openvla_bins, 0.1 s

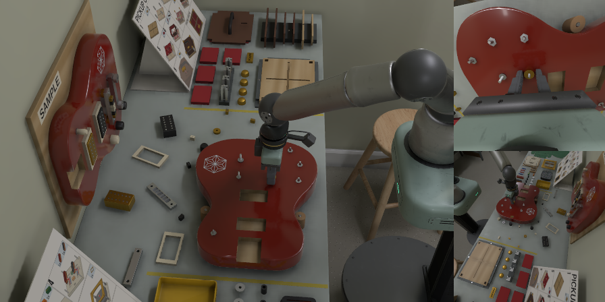R 116 62 1543, 2 71 70, -16 70 -70, 27. Base. Camera 1207, -2 -71 -70

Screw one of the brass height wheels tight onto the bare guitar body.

128 128 128 127 98 98 63 128 128 128
